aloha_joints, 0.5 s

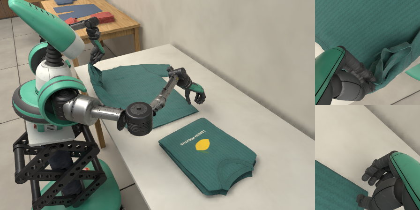R joints 101 50 -85 89 62 -64 46, 671 -225 53, 0 0 -100, 100 -1 0, 25, tips 15 27 125, 21 67 126, 4 67 126, -13 68 121, -27 70 109. L joints 118 85 -77 134 112 -109 53, 300 268 161, -65 0 -76, -76 -1 65, 0, tips 14 -40 125, 21 -51 126, 4 -51 126, -13 -47 122, -28 -49 109. Torso joints 147. Base. Camera 61 -1044 793, 35 72 -60, 88 -47 -4
[2.056, 1.488, -1.351, 2.342, 1.950, -1.910, 0.925, 0.00, 0.014, -0.040, 0.125, 0.021, -0.051, 0.126, 0.004, -0.051, 0.126, -0.013, -0.047, 0.122, -0.028, -0.049, 0.109, 1.760, 0.866, -1.489, 1.558, 1.077, -1.119, 0.795, 0.26, 0.015, 0.027, 0.125, 0.021, 0.067, 0.126, 0.004, 0.067, 0.126, -0.013, 0.068, 0.121, -0.027, 0.070, 0.109, 0.147, 0.000, 0.000, 0.000]

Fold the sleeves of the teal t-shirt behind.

[2.109, 1.363, -1.473, 2.178, 1.873, -1.874, 0.868, 0.00, 0.019, -0.077, 0.105, 0.019, -0.029, 0.116, 0.005, -0.041, 0.120, -0.013, -0.047, 0.122, -0.027, -0.049, 0.109, 1.758, 0.865, -1.490, 1.556, 1.077, -1.117, 0.795, 0.27, 0.015, 0.027, 0.125, 0.021, 0.067, 0.126, 0.004, 0.067, 0.126, -0.013, 0.068, 0.121, -0.027, 0.070, 0.109, 0.147, 0.000, 0.000, 0.000]
